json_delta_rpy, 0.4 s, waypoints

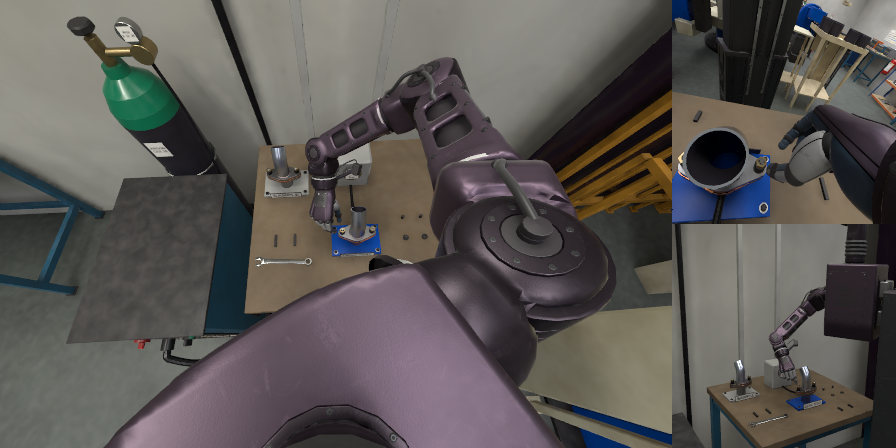R 330 -178 120, -28 -21 -94, -60 80 0, 11, tips 12 22 105, 13 56 105, 5 36 62, -8 33 56, -18 32 50. Base. Head -32 66. Camera 102 -34 735, 34 -22 -91, -53 -85 0

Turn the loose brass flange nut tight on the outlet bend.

{"arm": {"position": {"x": 3.7, "y": 5.2, "z": 8.4}, "rotation": {"roll": 0.1, "pitch": 0.0, "yaw": 10.7}, "thumb": {"thumb_x": -0.6, "thumb_y": 0.2, "thumb_z": 0.0}, "index": {"index_x": -0.1, "index_y": -0.3, "index_z": 0.0}, "middle": {"middle_x": -0.3, "middle_y": 0.2, "middle_z": 0.4}, "ring": {"ring_x": 0.0, "ring_y": 0.2, "ring_z": -0.8}, "little": {"little_x": 0.2, "little_y": 0.0, "little_z": 0.1}}, "head": {"pan": 0.1, "tilt": 0.0}}
